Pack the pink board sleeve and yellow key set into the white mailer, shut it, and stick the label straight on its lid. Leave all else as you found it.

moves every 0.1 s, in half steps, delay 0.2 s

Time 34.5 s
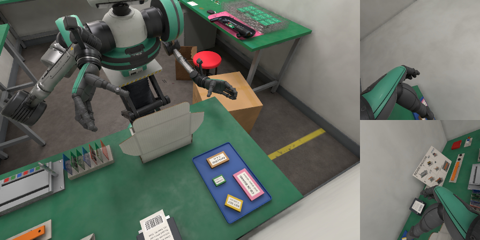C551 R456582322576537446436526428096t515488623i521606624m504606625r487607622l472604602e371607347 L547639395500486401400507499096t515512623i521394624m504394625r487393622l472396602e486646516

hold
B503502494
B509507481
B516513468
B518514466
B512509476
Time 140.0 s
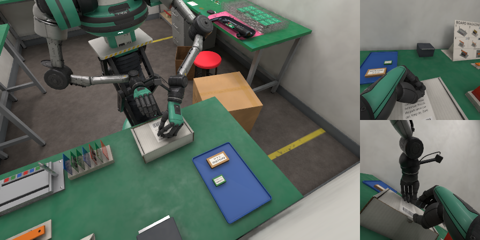C551 R471647375533564431526423441022t515528625i521565625m503565625r487566622l473568609e364622410 L478650350441574468453500588000t513459624i522451625m504449625r488442621l473448609e526598465

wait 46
R481492505500498500500t500499500i500502500m501502500r500502500l500502500 L500504500
R461482508t500498500i500503500m501503500r500503500l500503500 L500506500
R450478504501498502500t500495500i500506500m500506500r500505500l500505500
R451478496504498502500t500498500i500502500m500502500r500502500l500502500 L500500500
R453480489t500494500i500506500m500506500r500506500l500506500 L494480499
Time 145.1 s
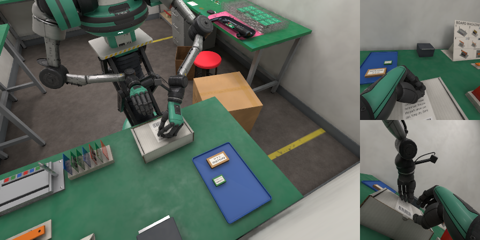C551 R467645376533564431526423441024t515527625i521567625m504567625r487567622l473569609e360620410 L478650350441574468453500588000t513459624i522451625m504449625r488442621l474448609e525599465

R452480484502498503500t500498500i500502500m500502500r500502500l500502500 L487460503500498500500
R454480483502498503500t500493500i500507500m500507500r500507500l500507500 L474464525500490500500
R454478483t500498500i500501500m500501500r500501500l500501500 L466488550502482499500e494532541
R454478483504498502500t500493500i500506500m500506500r500506500l500506500 L473510544500486500500
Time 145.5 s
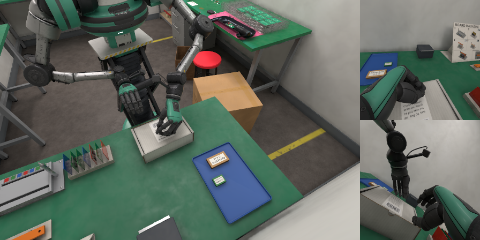C551 R455640374533567433529426440035t515522625i521572625m504572625r487573622l473575610e349614407 L477645350442574467452500588000t513459624i522451625m504449625r488441621l473447609e526598465

R454478480t500498500i500501500m500501500r500501500l500501500 L488524520498492501500
R456480476502498503500t500493500i500507500m500507500r500506500l500506500 L497534502
R455480475502498503500t500499500i500501500m500501500r500501500l500501500 L499534498
R456480476502498503500t500494500i500506500m500506500r500506500l500506500 L501522502
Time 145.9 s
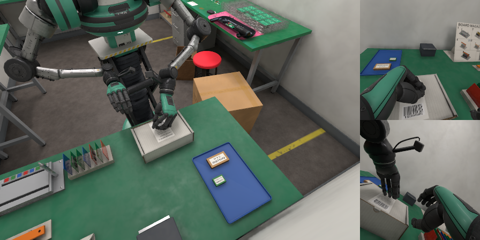C551 R445636371534569435530427439045t515517625i521577625m504577625r487578622l473579610e339605402 L472647357445574462444500583000t513459624i522451625m504449625r488441621l472447609e524604472

R458480479502498503500t500495500i500505500m500505500r500505500l500505499 L500504503
R474486487 L498482504
R491494495m500502500 L496462508503498500500
L482464529500490500500
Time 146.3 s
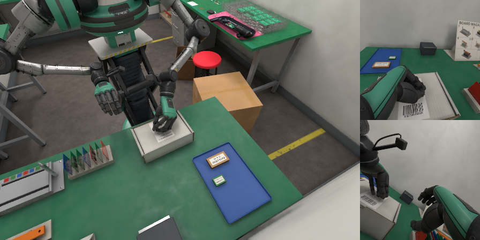C551 R436632366534571438533429438057t514511625i521583625m504583625r487584622l472586609e332592396 L472650357445574462444500583000t513459624i522451625m504449625r488441621l473447609e523605472

L471488551500482500500e487526536
L473512544500484500500
L488524520
L497534505
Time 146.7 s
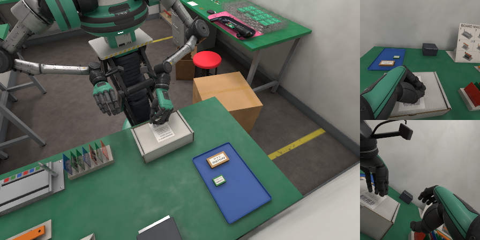C551 R436632366533571437533429438060t514510625i521584625m504584625r487585622l472587609e331590396 L469645363448574458437500578000t513459624i522451625m504449625r488441622l472447609e523607476

L500534500
L500522500
hold
hold
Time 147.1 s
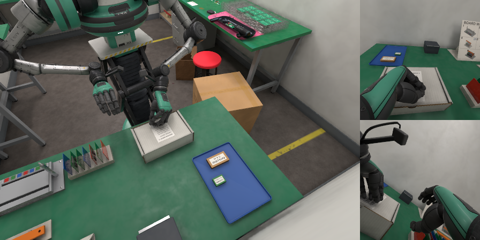C551 R436632366533571437533429438060t514510625i521584625m504584625r487585622l472587609e331590396 L468650365449574457436500577000t513459624i522451625m504449625r488442621l473448609e520610479

hold
hold
hold
L513486507t501498499i501496501m500499500
L527462515t500500499i502492502r499501501l498497500
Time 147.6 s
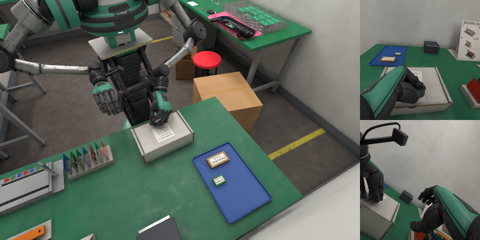C551 R436632366533570437533429438060t514510625i521584625m504584625r487585622l472587609e331590396 L468650364449574456436501577000t513459624i522451625m504449625r488442621l474448609e520610479

L543448519498500504500t500508500i501489502m500493500r499499500l498492500e541470523
L551454523t500504500i501491502m500497500r500504500l500496500e545464531
L555460525498500504500t501508500i500491499m500493500r500498500l499493500e541464536
L555462525t501502500i500493500m500498500r501500500l501498500e538464539
